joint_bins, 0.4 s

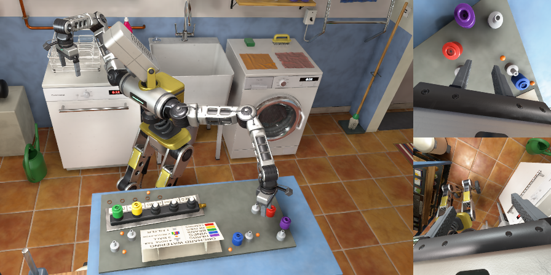R joints 19 133 17 111 -35 104 -152, 251 -316 418, 0 0 -100, 0 -100 0, 110. L joints 70 127 -92 76 -79 69 -132, 48 736 117, -2 14 -99, 99 16 0, 41. Torso joints 390. Base. Camera 991 1098 1316, -60 -46 -65, -66 75 8

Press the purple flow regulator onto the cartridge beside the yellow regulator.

128 128 128 128 128 128 128 255 149 100 100 37 145 127 71 95 128 128 128 128
